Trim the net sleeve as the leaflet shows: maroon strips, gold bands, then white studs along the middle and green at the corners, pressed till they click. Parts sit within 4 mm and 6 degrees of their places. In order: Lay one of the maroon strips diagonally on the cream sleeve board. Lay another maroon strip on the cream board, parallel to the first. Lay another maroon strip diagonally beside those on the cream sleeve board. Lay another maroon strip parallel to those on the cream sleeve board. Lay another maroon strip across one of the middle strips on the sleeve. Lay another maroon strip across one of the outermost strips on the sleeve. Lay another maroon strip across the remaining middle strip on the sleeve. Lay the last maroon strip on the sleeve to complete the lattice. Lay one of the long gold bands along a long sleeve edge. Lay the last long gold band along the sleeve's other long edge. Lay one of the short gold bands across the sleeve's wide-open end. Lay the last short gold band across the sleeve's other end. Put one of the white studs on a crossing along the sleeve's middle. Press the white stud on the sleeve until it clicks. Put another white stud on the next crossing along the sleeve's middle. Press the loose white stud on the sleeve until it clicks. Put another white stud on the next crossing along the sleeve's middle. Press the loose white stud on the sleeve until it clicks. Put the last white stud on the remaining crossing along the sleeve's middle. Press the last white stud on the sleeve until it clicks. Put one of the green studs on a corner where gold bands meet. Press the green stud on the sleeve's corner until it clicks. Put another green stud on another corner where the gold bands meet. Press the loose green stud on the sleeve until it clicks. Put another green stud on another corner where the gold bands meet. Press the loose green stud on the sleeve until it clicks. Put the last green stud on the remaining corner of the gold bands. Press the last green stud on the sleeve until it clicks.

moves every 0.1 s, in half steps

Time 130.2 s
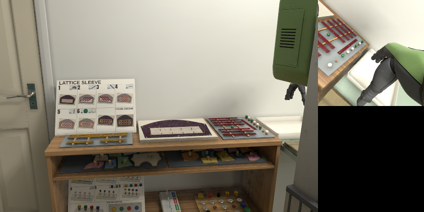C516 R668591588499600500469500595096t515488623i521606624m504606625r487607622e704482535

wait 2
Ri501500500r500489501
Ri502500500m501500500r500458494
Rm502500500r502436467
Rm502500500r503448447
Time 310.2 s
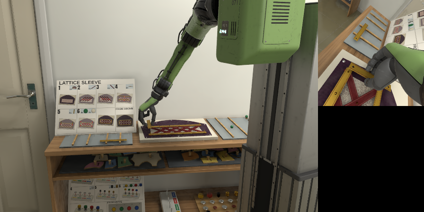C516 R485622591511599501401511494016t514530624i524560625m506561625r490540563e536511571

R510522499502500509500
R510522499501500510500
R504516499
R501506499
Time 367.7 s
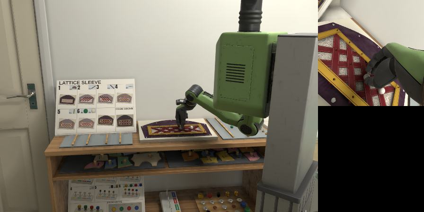C516 R526624598499600504468495595015t515532625i524562625m507562625r490541561e596602537

R501478528504508502500r500499504
R504480544503514503500
R513484566501522501500r500500502
R524488581501526501500
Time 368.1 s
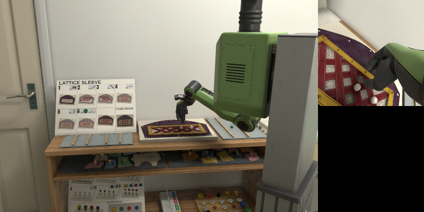C516 R527620606498600506478493597024t515527625i524566625m507566625r490540565e594599544

R536500583499530499500
R546512576497532497500
R554514570496534496500
R558510569497534497500
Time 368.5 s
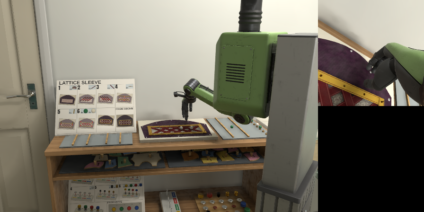C516 R536622623501600504500496600024t515527625i524566625m507566625r490540566e593594552

R558500569499534499500
R560494570501534499500
R561490566501534499500
R562492558501532499500
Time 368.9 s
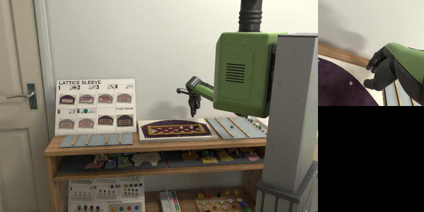C516 R548622637503600503525496597024t515527625i524566625m507566625r490540566e593587560

R554494543501526499500
R542496529501520499500
R523498514500512500500
hold
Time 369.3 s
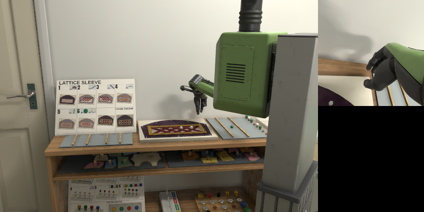C516 R556621644503600503539496592024t515527625i524566625m507566625r490540566e594584564

hold
R501498499
hold
hold
hold
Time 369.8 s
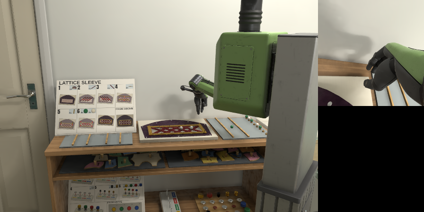C516 R556621644503600503540496592024t515527625i524566625m507566625r490540566e594584564

hold
R500498500
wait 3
B500500496
B500500484
B500500466
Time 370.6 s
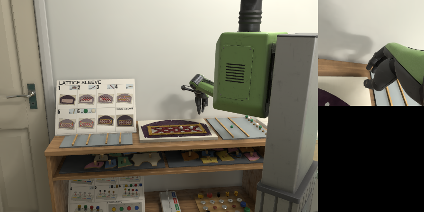C516 R559621644504600503541496591024t515527625i524566625m507566625r490540566e596584563

R503500500 B500500449
B500500438
R504500499 B500500432
R501500499500500500500 B500500431
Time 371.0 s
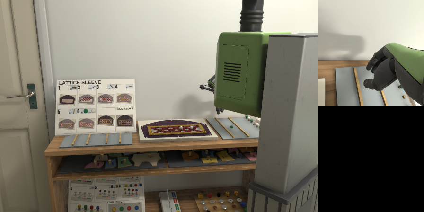C516 R591621644504600502556496583024t515527625i524566625m507566625r490540566e613583558

B500500436
B500500446
B500500461
R497500500 B500500478
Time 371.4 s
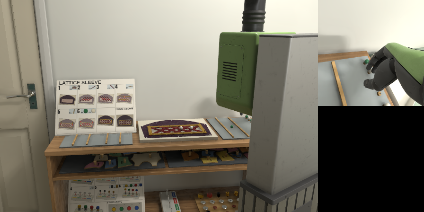C516 R621621639504600501568496573024t515527625i524566625m507566625r490540566e629583551

hold
R494498500
R497498500
hold
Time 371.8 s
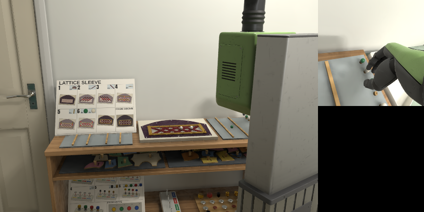C516 R622621638504600501569496572024t515527625i524566625m507566625r490540566e630584550

hold
R515500511501506501500
R531500520501510501500
R537500523503512500500
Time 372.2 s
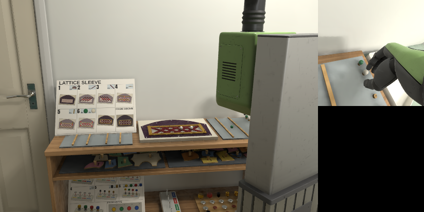C516 R625621641504600502572496570024t515527625i524566625m507566625r490540566e629582551

R533500519503510500500
R521500511
hold
hold
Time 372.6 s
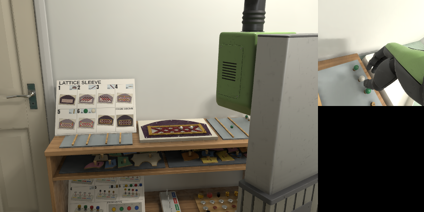C516 R630621643503600503575496566024t515527625i524566625m507566625r490540566e630580553

hold
R500508503500498500500
R500516506500496500500
R498522504500494500500
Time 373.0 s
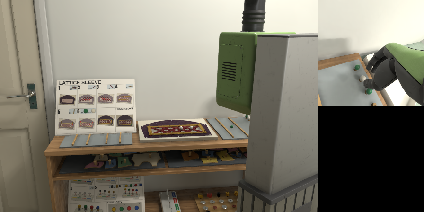C516 R630623644503600503573496568024t515527625i524566625m507566625r490540566e629580553

R497522503500494500500
R499526501500494500500
R500528500500494500500
R500524500
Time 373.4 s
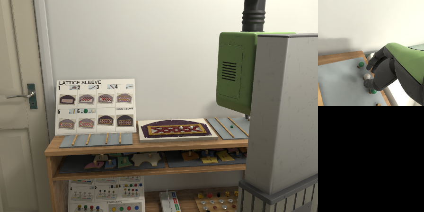C516 R630629644503600503570496571024t515527625i524566625m507566625r490540566e629582552

R500516500500496500500
R500508500
R499504499
hold
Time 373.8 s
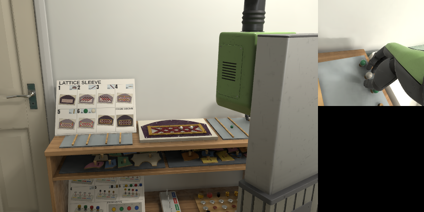C516 R630631644503600503569496572024t515527625i524566625m507566625r490540566e628582552

R500500500
Rt500505500i500495500m500496500
Rt500506500m500495500
Rt500506500i500495500
Rt500505500i500494500m500495500
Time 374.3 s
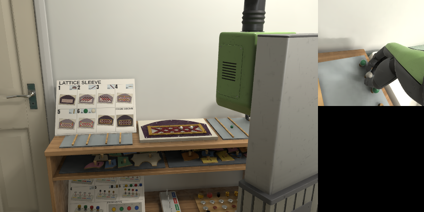C516 R630631644503600503569496572015t515532625i524562626m507562625r490540566e628582552

Rt500505500i500495500m500495500
Rt500505500i500494500m500495500
Rt500503499i500498499m500499499
Rt501506498i499498499m500499499r500500498
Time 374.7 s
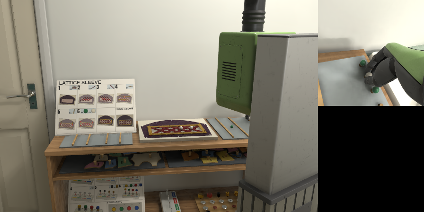C516 R630630644503600503569496572009t515534625i524557626m507559626r490540566e628582552

Rr500500497
hold
Rr500500497
hold
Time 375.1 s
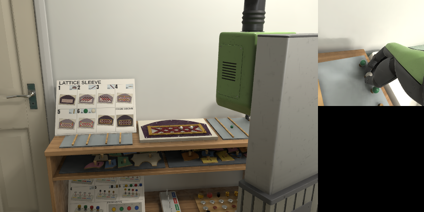C516 R630631644503600503569496572009t515535625i524558626m507560625r490540563e628582552

hold
R500496500
R500492500
R500484500501500499500
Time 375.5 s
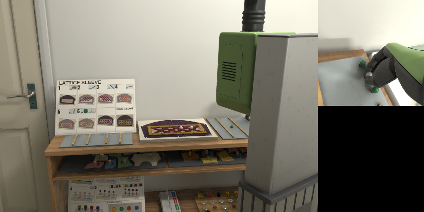C516 R630630644503600503569496572009t515535625i524558626m507560625r490540561e629582552

R497478500501502499500
R493472498
R485466498500498497500
R469476492499490499500t500504499m499497499r500501499
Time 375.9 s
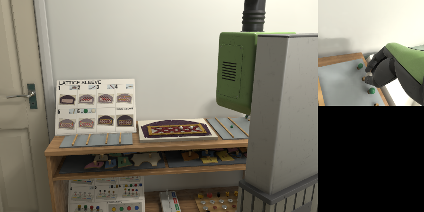C516 R628624644504600503569495572009t515535625i524558626m507560625r490540561e629582552

R450492486499484499500
R426502477499474501500
R411502469500468500500
R405502462497466500500
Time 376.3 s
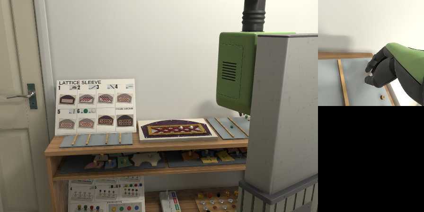C516 R615623640504600504556495582009t515535625i524558626m506559625r490541560e627586548

R405500456497466500500
R407500452499466501500
R411502445499466501500
R416502438499466501500
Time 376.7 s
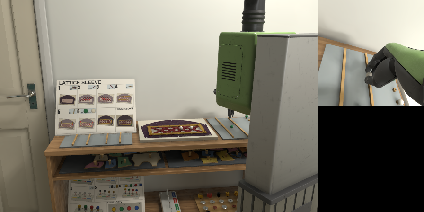C516 R596623629503600504534496594009t515535625i524558626m506559625r490541560e624593541

R418498434499466501500
R422496430500468503500
R428494428500470503500t499504499
R443494438500474503500
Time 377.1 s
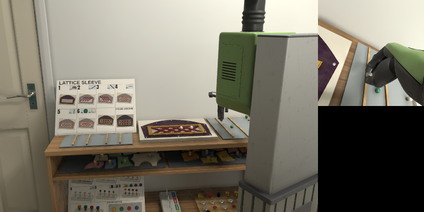C516 R581622615501600504512496599009t515535625i524558626m506559625r490541560e620599532

R457492455500482503500
R476496476499490501500
hold
hold
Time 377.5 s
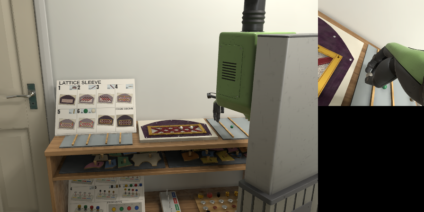C516 R575621609500600504503496600009t514535625i524558626m506559625r490541560e618602528

R500500500
hold
B500500508
B500500523
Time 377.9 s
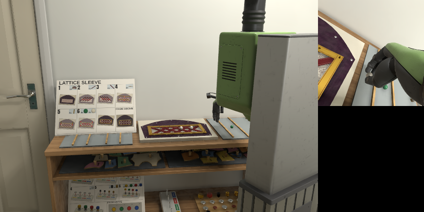C516 R573621608500600504502496600009t514535625i524558626m506559625r490541560e618602529

R499500501 B500500541
R496500501 B500500555
B500500566
B500500571
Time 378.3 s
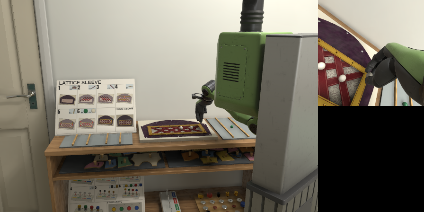C516 R548621606499600504485496599009t514535625i524558626m506559625r490541560e607602534

B500500572
B500500569
B500500562
B500500551
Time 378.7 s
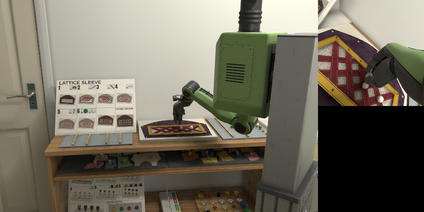C516 R520621599499600504466496594009t514535625i524558626m506559625r490541560e591602539

B500500535
B500500518
hold
R503500500
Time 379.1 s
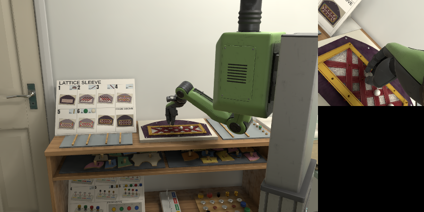C516 R513621596498600504462496592009t514535625i524558626m506559625r490541560e585602540

hold
hold
hold
R496514498500496500500
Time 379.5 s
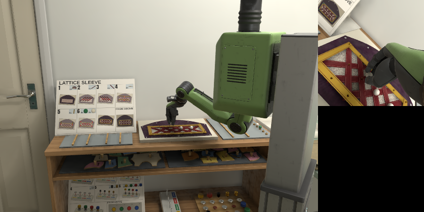C516 R513621596498600504462496592009t514535625i524558626m506559625r490541560e586602540

R492526497500492500500
R495524497
R496510498
R499504499
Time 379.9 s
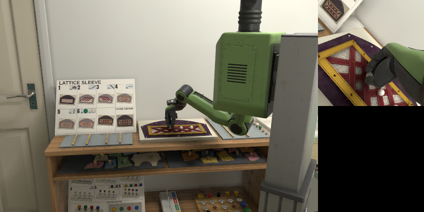C516 R512625596498600504459496591009t514535625i524558626m506559625r490541560e586602539

R500506500
R500508500500498500500
R500506500
R499506499
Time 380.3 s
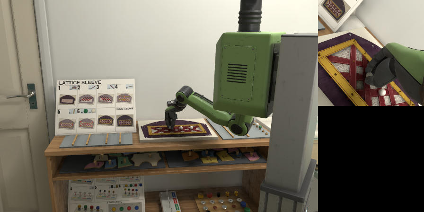C516 R512626596498600504458496591009t514535625i524558626m506559625r490541560e586603538

R500506500
hold
hold
hold
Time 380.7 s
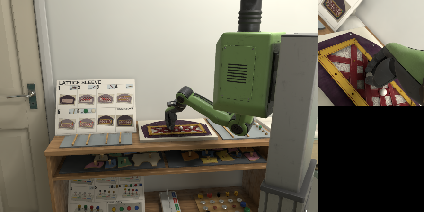C516 R512627596498600504458496591009t514535625i524558626m506559625r490541560e586603538

Rt500502499i500499499m500499499
Rt500501500i500499500m500499500
Rt500499500i500502500m500502500
Rt500497500i500503500m500503500
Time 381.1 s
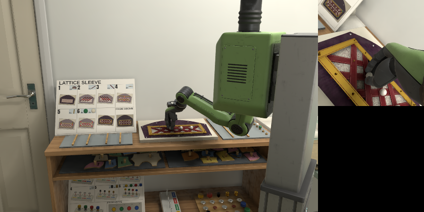C516 R512627596498600504458496591011t514534625i524559626m506560626r490541560e586603538

Rt500497500i500504500m500504500
Rm500502500
Rr500499503
Rt501500500m500499500r500499504
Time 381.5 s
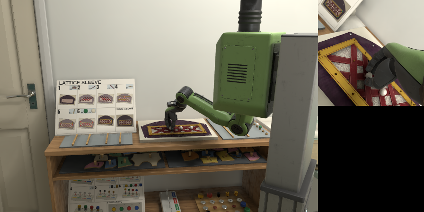C516 R513627596498600504458496591017t514531625i524562626m506563625r490541562e586603538

R501496499r500499504
R501490499r500500503
R501486499500502500500
R500486500
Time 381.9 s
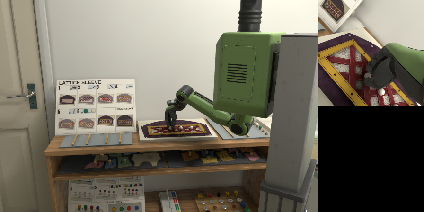C516 R513625596498600504459496591016t515531625i524562626m506562625r490540566e586603538

R500490500
hold
hold
Rt500506500i500495500m501496500
Ri500494500m501495500
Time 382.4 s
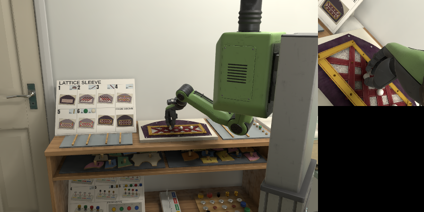C516 R513624596498600504459496591014t515532625i524562626m506561626r490541566e586602539

Rt500506500i500493500m500495500
Rt500506500i500493500m500494500
Rt500506500i500493500m500494500
Rm500494499
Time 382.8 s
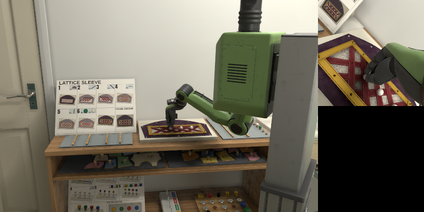C516 R513624596498600504459496591000t515540625i524553626m507554626r490541566e586602539

Rt500505499i499496499m500498499
R499504499t501509497i499495498m499497498r500500498
R500508500t501507498i499497499r500500497
R503514500t501507498i499497499
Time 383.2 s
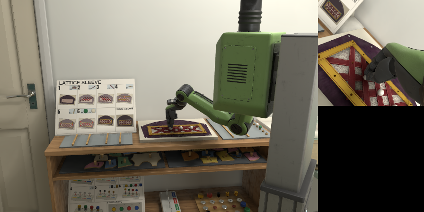C516 R513625596498600504459496591000t515543625i524550626m506552624r490541564e586602539

R506518500t501512496i498495498m500496499r500500497
R506522500t501514494i498493497m500495498r500500497
R505528503t501513495
R507532505t501509496m500497498r500500497
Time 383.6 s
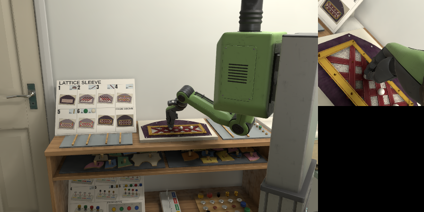C516 R513625596497600505459494591000t515545624i524551626m506550624r490541561e587602538

R508534503t500506498i498495498m500499500r500501498
R510536505t501507498i498494498m500498500
R508536506t501509497i498493498m500498500
hold
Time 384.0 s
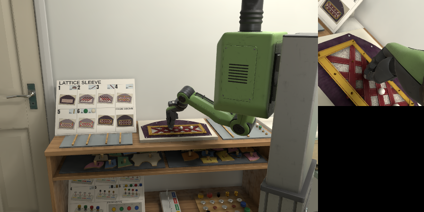C516 R513626595496600506459493591000t515544624i525551626m506550624r490541559e588603538

Rt501511496i497493497m500497499r500501499
R508536506
Rt501513495i497492497m500496498
R508534506t501512496r500501499
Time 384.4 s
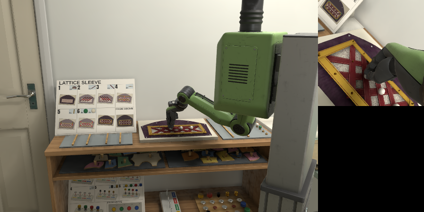C516 R513626595496600506459493591000t515545624i524552626m506550624r490542558e588603538

R504526504t501509497i498493497m500497499
R501516504t500507498i498494498m500498500r500500499
R498506504t500506498
R497498503t500505498i498495498m500499499
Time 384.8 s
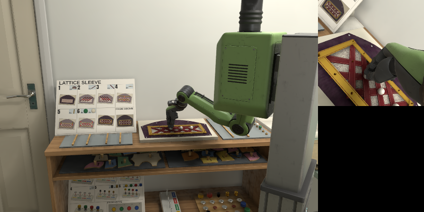C516 R513625595498600504459495591000t515544624i524551626m506550625r490543557e587603538

R497498500t500502499i499499499m500502500r500499502
Rt500494500i500507501m501508501r500498506
Rt500489500i500510500m501511501r500497507
R499500501t500488500i500510500r500498507
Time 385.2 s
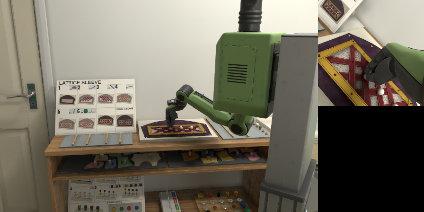C516 R513625595498600504459496591002t515539624i524556626m506556624r490541562e586603539

Rt500492500m500508501
Rm500502500
Rr500501501
hold
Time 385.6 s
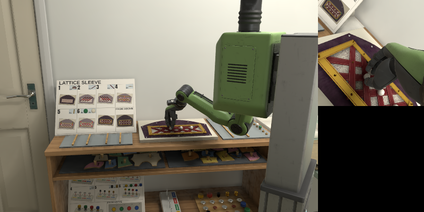C516 R513625596498600504459496591016t515532624i524562626m507562625r490540566e586602539

R500504500
R500506500
R500510500500498500500
R500510500
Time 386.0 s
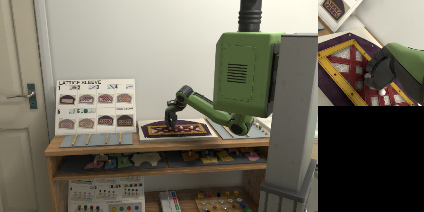C516 R513627596498600504458496591016t515531624i524562626m507562625r490540566e586603538

R500510500
R499510501
hold
hold
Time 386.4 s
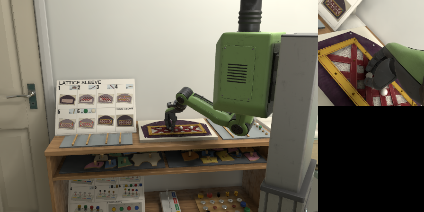C516 R512628596498600504458496591016t515531624i524562626m507562625r490540566e586603538

hold
Rt500504500i500494499m500495500
hold
Rt500504500i500494500m500495500
Rt500499500m499500500
